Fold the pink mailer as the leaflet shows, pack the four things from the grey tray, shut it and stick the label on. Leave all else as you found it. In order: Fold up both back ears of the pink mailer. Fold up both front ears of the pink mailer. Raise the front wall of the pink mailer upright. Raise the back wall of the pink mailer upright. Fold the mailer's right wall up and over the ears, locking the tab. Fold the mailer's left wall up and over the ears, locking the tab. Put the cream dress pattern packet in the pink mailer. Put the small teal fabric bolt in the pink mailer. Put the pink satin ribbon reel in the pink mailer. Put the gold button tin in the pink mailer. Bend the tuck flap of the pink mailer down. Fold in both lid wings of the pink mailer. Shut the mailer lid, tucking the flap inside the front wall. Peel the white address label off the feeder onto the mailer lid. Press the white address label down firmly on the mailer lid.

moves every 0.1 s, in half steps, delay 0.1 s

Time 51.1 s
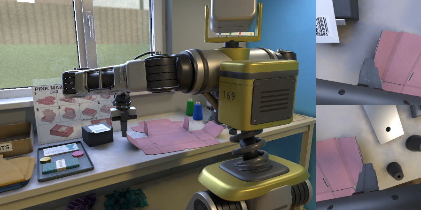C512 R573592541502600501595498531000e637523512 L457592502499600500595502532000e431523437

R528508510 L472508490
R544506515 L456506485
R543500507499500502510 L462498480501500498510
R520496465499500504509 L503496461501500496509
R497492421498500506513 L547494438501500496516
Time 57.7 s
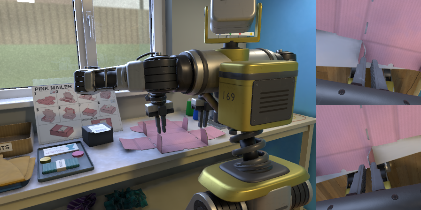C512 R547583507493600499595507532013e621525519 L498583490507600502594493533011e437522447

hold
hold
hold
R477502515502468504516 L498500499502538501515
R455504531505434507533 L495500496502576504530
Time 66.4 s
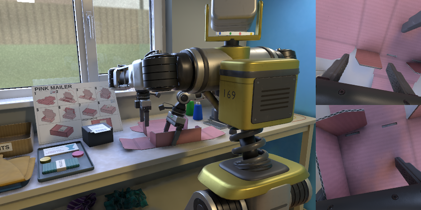C512 R507603514467594491469498595109e596537518 L478589538500600500532500405079e461523469

L500530497
L501538496
L501538496
L501524493e493502497
L503508487
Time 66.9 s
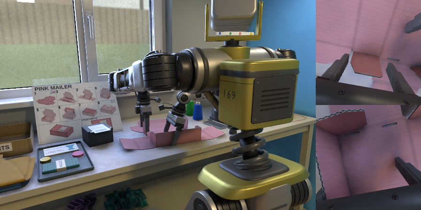C512 R507603514467594491469498595109e596537518 L478596536500600500532500405079e461526469

L502492488
L504488488
L505486484
L505486481
L508488478
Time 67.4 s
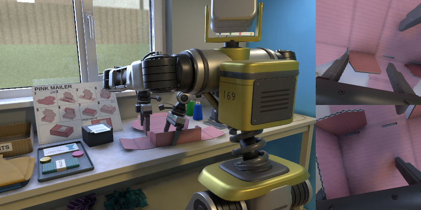C512 R507603514466594491469498595108e596537518 L479593534499600501532502405080e456524467

L508488473
L509488469
L510490465
L513492462
L515496458
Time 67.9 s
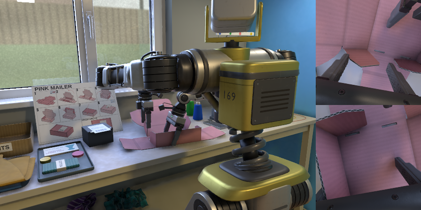C512 R507603514466594491469498595108e596537518 L481587528499600502532503405080e451521463

L514502457
L514508457
L513514459
L511520460
L507520472
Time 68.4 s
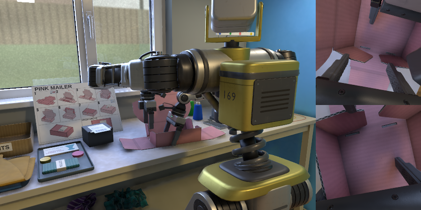C512 R507603514466594491469498595108e596537518 L484585518499600502532503405079e445520458

hold
hold
hold
L501518493494500498494e502502501
L503522487494500498488e500502500
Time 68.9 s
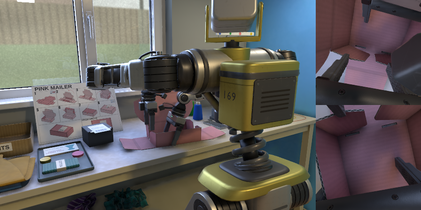C512 R507603514466594491469498595108e596537518 L485586515499600502532502405079e444520457

L504526483
L504526485496498499492
L505524494
R507530498e491504498 L508522499
R504500498 L507522501
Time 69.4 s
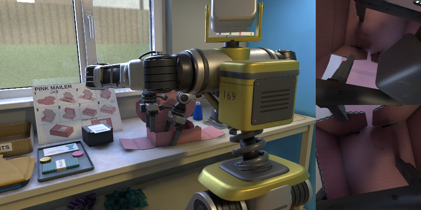C512 R507603514466594491469498595108e596537518 L486588513500600501533501406059e443520456

R506462499
R516418505 L500522497
R536396513497504497500
R562412519496526492500e555444511
R579436523494550485480
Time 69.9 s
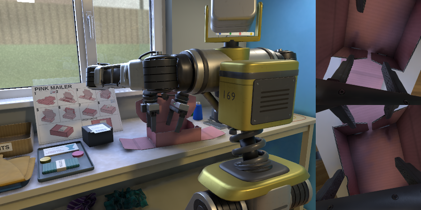C512 R514585515469595491472500596109e601529521 L487588513500600501533501405059e444520457

R588466524492570481500
R591492527492582478460
R591504527492586475473
R591504527490586477471
R593506531492586478500e548488488
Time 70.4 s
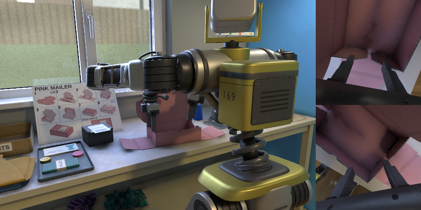C512 R538579522485599501542506591046e617521520 L487588513500600501533501405059e444520457

R595510535495584481476e554486484
R595516548503570490500
R595524563510554498492
R592532574515540504500
R584536575517530508500
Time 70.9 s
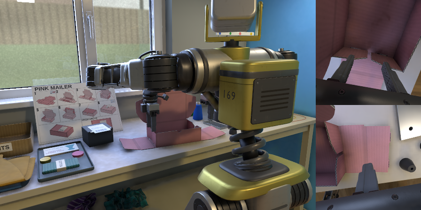C512 R564583535496600508589500546000e633520514 L487588513500600501533501405059e444520457

R570556563517522508500
R552570547513514506500
R528550525506508502500
hold
hold
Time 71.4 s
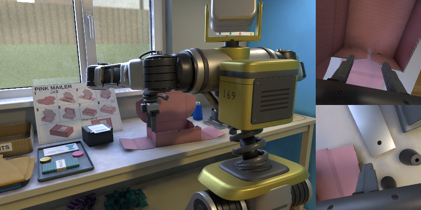C512 R579596548493598520595500532000e645523507 L487588513500600501533501405059e444520457

hold
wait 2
R496516499
R493532499
R493538499e489508507
R491534498e489506507
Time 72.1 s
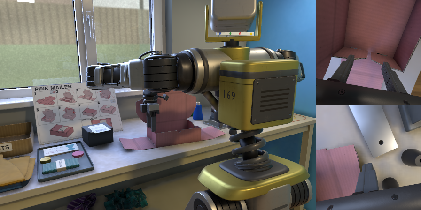C512 R578599547493598520595500532000e644525507 L487588513500600501533501405059e444520457

R487520497
R485504496500500503500
R483482496496500515500
R483462496490500528500
R477450494488500534500
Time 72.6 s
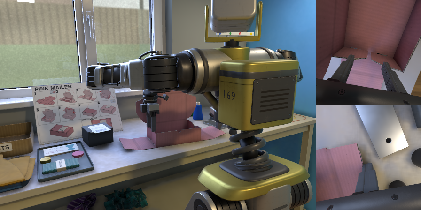C512 R575601546489598519595505532000e643525508 L488588513500600501533501405059e444520457

R472444493488500534500
R468446492488500534500
R465450490488500537500
R459456487488500537500
R454462487488500534520
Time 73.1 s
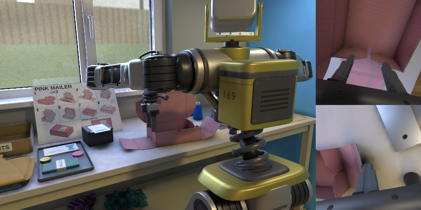C512 R567587544457590508587539529000e650523502 L487588513500600501533501406059e444520457

R457470486488500534500
R462478487487500536540
R459492487487500536525
R454500487488500534520
R446508485489500532500e487524507
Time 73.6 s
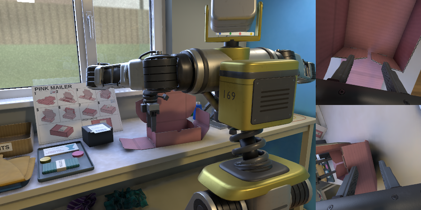C512 R556579540430572499570568523045e652525500 L488588513500600501533501405059e444520457

R438514481491500531505
R437518480491500524500
R441522481493500518518
R451528484496500512500
R463532488499500504505
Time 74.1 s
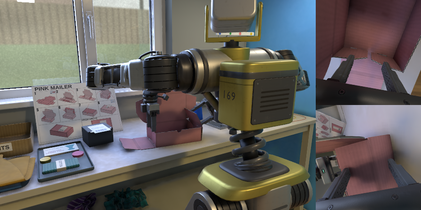C512 R540583534414551493550585517083e647534503 L488588513500600501533501405059e444520457

R475534493502500491500
R484534495506500477493
R490530497511498468500
R490526497512498463488e463450540
R494524498513500459500
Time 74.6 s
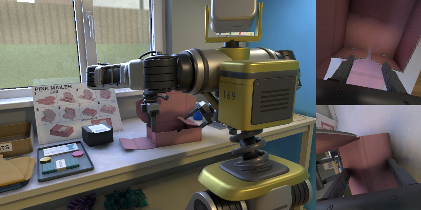C512 R534590532421561496559578520082e640533508 L488588513500600501533501405059e444520457

R496522499515500456490
R500522503515500453487
R505520504516500451490
R506518505516500451488
R508516506516500451482
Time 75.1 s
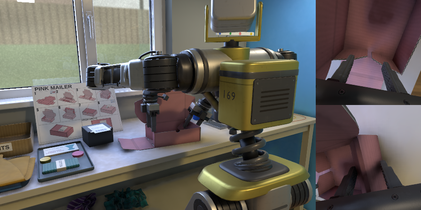C512 R534596532452588506585544529050e627523517 L487588513500600501533501406059e444520457

R511514506515500453500
R509512505518500455494e428480516
R513512506532502467495e440482511
R515510507546502478496
R521510506552500486500
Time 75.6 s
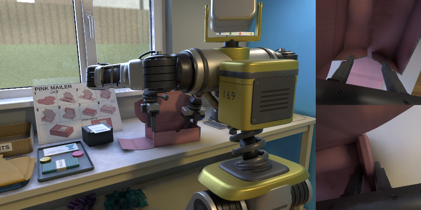C512 R536598533489596525594502533028e608517522 L487588513500600501533501406059e444520457

R522508508552496490490
R517504504538496494490
R510500503522498495492
R510502503509500495500
hold
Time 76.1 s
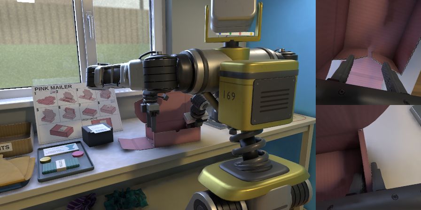C512 R538597534490581558594488533012e604519522 L487588513500600501533501405059e444520457

hold
hold
R506512505
R499516502507504485508
R499526502
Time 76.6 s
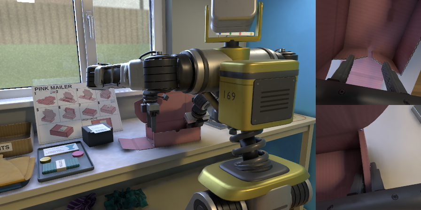C512 R538597533488581558594490534011e605519522 L488588513500600501533501405059e444520457

R500532500506504487508
R503536500502502488508e468518498
R503540500499502489508e473514499
R503540500
R503540500500502490508
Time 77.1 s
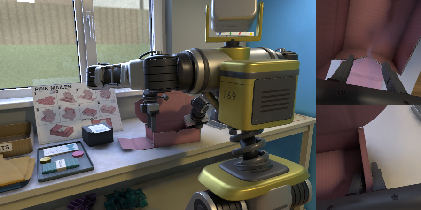C512 R538600534490580560594487532015e602521522 L488588513500600501533501406059e444520457

hold
hold
R502534501503502493510
R503534503503502493508
hold
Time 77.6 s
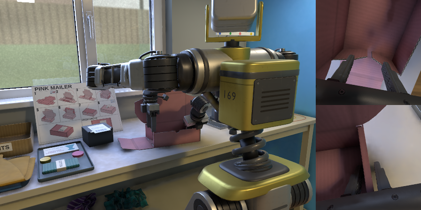C512 R538601533492581558594486532026e602521522 L487588513500600501533501406059e444520457

R502532504
hold
hold
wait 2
R500528503 L497496497
R499526502 L493476497497496500488
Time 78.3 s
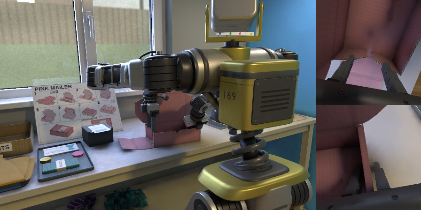C512 R539601533493581558593485533024e601521522 L487588513500600501533501406059e444520457

R499524502 L467474494503472500500
L433486487507444498487
L418496483508430496500
L418498483508428496488
L420498485505428497500e464490443
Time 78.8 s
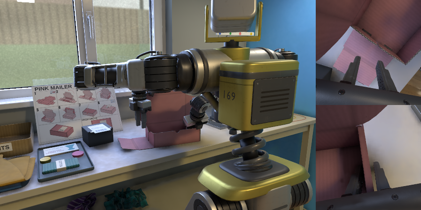C512 R539601533493581558593484533024e601521522 L473583509501600505569503427022e437519448

L420500485505428497488
L417498485507428498500
L420500485507430498490
L429512487508430496500
L440530488511430496500
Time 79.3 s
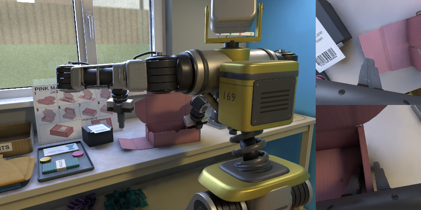C512 R538601533493581558593484533024e601521522 L452583504498599512599504487000e428518433

L464560494514438496500
L487578500514450496500
L499556502507470498500e501516496
hold
hold
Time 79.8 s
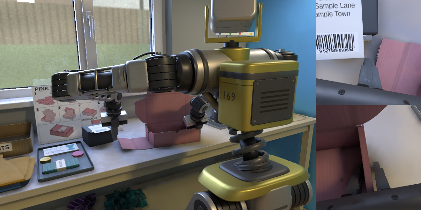C512 R538601533493581558593484533024e601521522 L445596503494598519595500531000e427523426

R499526502506502499500
L500504503500500500500
L500516503
L502532504
L503538505500502500500
L503536505
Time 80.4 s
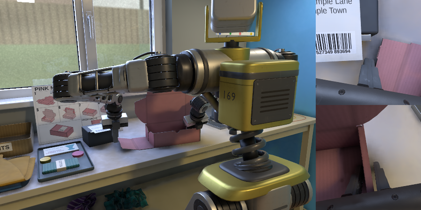C512 R538601533493581558593484533024e601521522 L446600503494598520595500531000e427524427

L506522505
L513506506500500497500
L517482508504500485500
L517464508508500471500
L521450509510500465500
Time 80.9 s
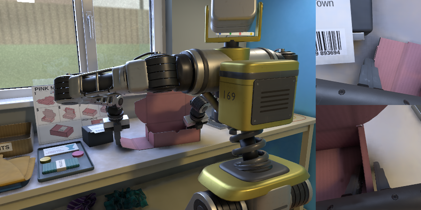C512 R538601533493581558593484533024e601521522 L449600504501598522595492530000e428526428

L525448510510500465500
L530450511510500465500
L534452512510500465500
L540456514510500465500e497498488
L543462517512500463520e498498490
